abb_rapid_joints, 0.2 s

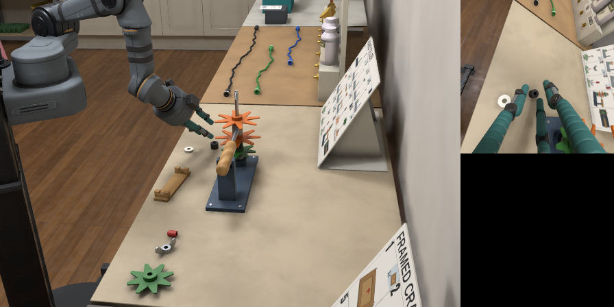R joints -66 121 62 115 80 53 -101, 492 -12 67, 63 34 -69, 61 33 72, 39. Torso joints 824. Base. Camera 43 -1511 792, 29 84 -46, 94 -35 -4
MoveAbsJ [-66.3,121.0,62.4,115.3,80.3,53.4,-100.6], vmax, fine, tool0;
g_MoveTo 38.7;
Set_torso [824.0];
Set_base [0.0,0.0,0.0];

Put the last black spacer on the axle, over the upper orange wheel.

MoveAbsJ [-65.1,120.5,62.9,116.0,80.3,54.6,-102.5], vmax, fine, tool0;
Set_torso [822.4];
